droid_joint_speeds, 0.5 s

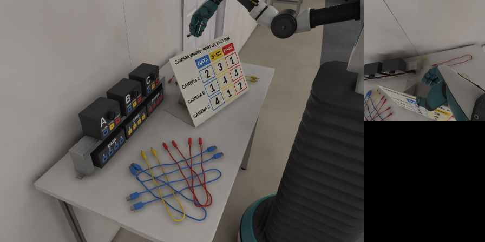R joints 63 -4 59 24 -99 46, 675 -72 313, -25 71 -66, 85 -18 -50, 40, tips 15 20 124, 21 74 125, 4 74 125, -12 75 122, -27 77 109. Torso joints 452. Base. Camera 132 956 722, 41 -67 -62, -85 -52 1

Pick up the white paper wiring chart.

[-0.17, -0.02, 0.19, -0.02, -0.02, 0.01, 0.64, 0.000, 0.005, 0.000, 0.000, -0.002, 0.000, 0.000, 0.000, 0.000, 0.000, -0.002, 0.000, -0.001, -0.003, 0.000, 0.000, 0.000, 0.000, 0.000]
